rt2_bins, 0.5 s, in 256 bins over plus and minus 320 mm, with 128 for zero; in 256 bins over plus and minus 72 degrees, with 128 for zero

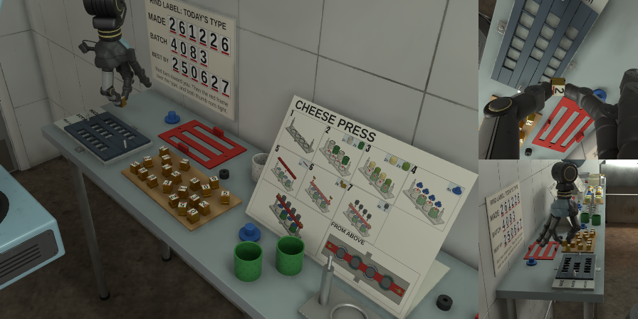R 600 371 131, 4 2 -100, 91 42 5, 12, tips 0 -19 175, 30 103 174, 0 16 178, -30 103 174. Camera -25 -728 735, 59 58 -56, 71 -71 1

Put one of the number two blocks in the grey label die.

0 130 158 110 128 129 86 255 128 128 128 128 128 128 128 128 128 128 128 128
